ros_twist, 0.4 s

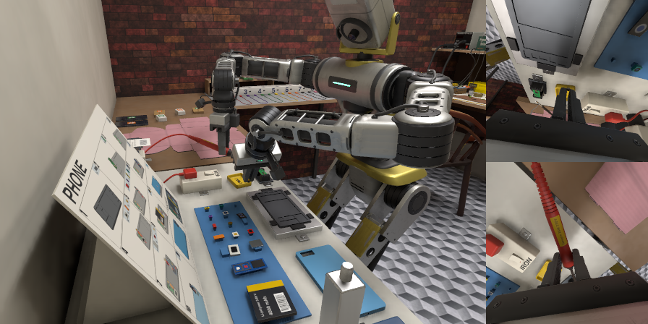R 426 -133 72, 1 -1 -100, -65 -76 0, 22. L 422 38 52, -5 -53 -84, 99 -11 0, 5. Base. Camera 743 719 409, -38 -84 -39, -91 41 0

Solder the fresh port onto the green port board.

right_twist: {linear: {x: 0.000, y: 0.000, z: 0.000}, angular: {x: 0.00, y: 0.00, z: 0.00}}
right_gripper: {position: 0.000}
left_twist: {linear: {x: -0.164, y: -0.148, z: 0.005}, angular: {x: 0.09, y: -0.01, z: 0.00}}
left_gripper: {position: 0.007}
cmd_vel: {linear: {x: 0.000, y: 0.000}, angular: {z: 0.000}}
